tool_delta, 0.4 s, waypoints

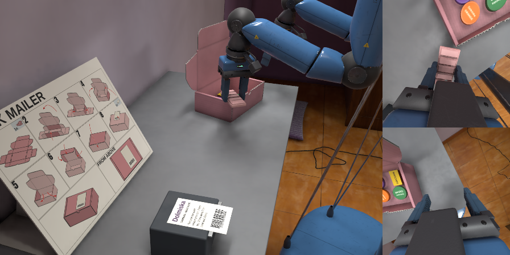R 307 452 1394, -20 97 16, 60 -1 80, 84. L 129 453 1042, -3 99 10, 96 0 26, 44. Base. Camera 575, 0 47 88, 100 -1 0

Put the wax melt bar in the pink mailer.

R500500500 L607520518505501450492 B500500500
